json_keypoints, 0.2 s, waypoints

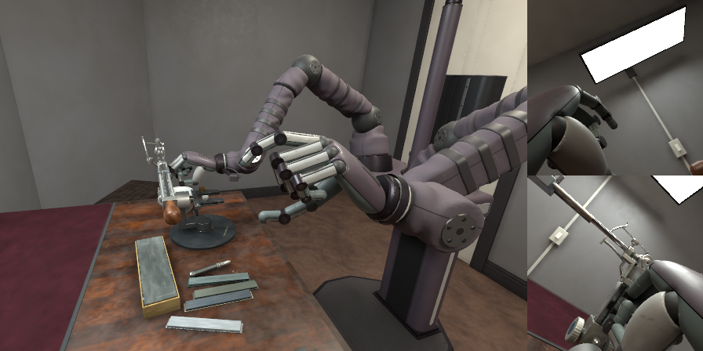R 823 -101 178, 76 -7 -65, 64 -7 76, 0, tips 22 46 89, 16 42 140, 6 35 80, -9 32 71, -22 31 63. L 723 423 362, 90 -29 -33, -34 0 -94, 45, tips 15 1 140, 15 -84 140, 7 -35 80, -9 -32 70, -22 -32 63. Camera 837 744 500, -33 -88 -33, -94 33 4
{"right": {"points": [732.1, -92.2, 255.5, 816.6, -100.2, 170.0, 829.5, -101.6, 185.3], "thumb": [22.0, 46.4, 89.3], "index": [15.7, 41.8, 140.1], "middle": [6.2, 35.0, 80.2], "ring": [-9.0, 32.2, 70.5], "little": [-22.0, 31.4, 62.7]}, "left": {"points": [615.2, 458.3, 400.8, 712.1, 423.4, 331.1, 734.2, 423.2, 392.4], "thumb": [15.3, 0.7, 139.8], "index": [14.8, -84.3, 140.4], "middle": [6.9, -34.7, 79.8], "ring": [-8.9, -32.0, 69.9], "little": [-22.4, -31.8, 62.7]}}

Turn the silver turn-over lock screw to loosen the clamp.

{"right": {"points": [742.4, -51.7, 253.8, 814.6, -93.0, 166.7, 826.0, -99.7, 181.7], "thumb": [22.0, 46.1, 89.2], "index": [15.8, 41.9, 141.0], "middle": [6.2, 34.9, 80.1], "ring": [-9.1, 32.4, 70.5], "little": [-22.5, 31.2, 63.0]}, "left": {"points": [615.3, 458.7, 400.6, 712.1, 423.8, 330.8, 734.3, 423.6, 391.9], "thumb": [14.7, 0.5, 139.0], "index": [14.9, -84.9, 140.2], "middle": [6.9, -34.7, 79.2], "ring": [-9.3, -32.7, 69.3], "little": [-22.4, -31.8, 62.8]}}
